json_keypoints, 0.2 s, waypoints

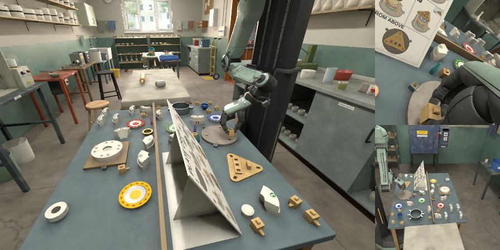R 233 56 76, 0 0 -100, 71 -70 0, 17, tips 20 39 148, 31 78 150, 8 74 150, -13 52 68. Base. Camera 832 521 501, -51 -71 -48, -81 58 -1
{"arm": {"points": [232.7, 56.6, 196.0, 219.6, 69.5, 76.0, 245.9, 43.3, 76.1], "thumb": [19.7, 39.4, 148.2], "index": [31.4, 77.6, 150.0], "middle": [8.5, 73.8, 149.5], "ring": [-13.5, 52.1, 67.6]}, "base": [0.0, 0.0, 0.000]}

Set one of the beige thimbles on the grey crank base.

{"arm": {"points": [232.3, 57.4, 196.0, 224.6, 63.7, 75.9, 241.0, 48.8, 76.1], "thumb": [20.7, 54.8, 143.4], "index": [29.0, 67.6, 146.9], "middle": [8.1, 67.8, 147.3], "ring": [-13.5, 51.5, 67.6]}}
